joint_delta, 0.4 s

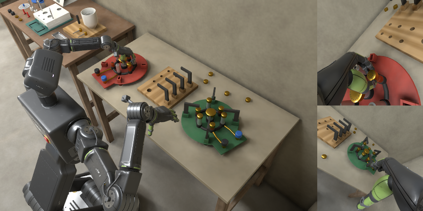R joints 63 108 -24 133 -76 81 -145, 298 -360 1154, 1 0 -100, 100 -1 1, 96, tips 15 -12 123, 21 106 124, 4 106 125, -13 107 122, -28 104 102. L joints 84 51 -91 84 74 -49 22, 606 265 928, 1 0 -100, -96 29 -1, 22, tips 15 -29 124, 24 -67 125, 6 -66 125, -10 -43 56, -22 -42 51. Torso joints 413. Base. Camera -147 -887 2082, 42 50 -76, 72 -69 -6

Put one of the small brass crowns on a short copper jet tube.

L491503498503493508504485t502477492i498512496m500509496r500501500l501500500 B500500500
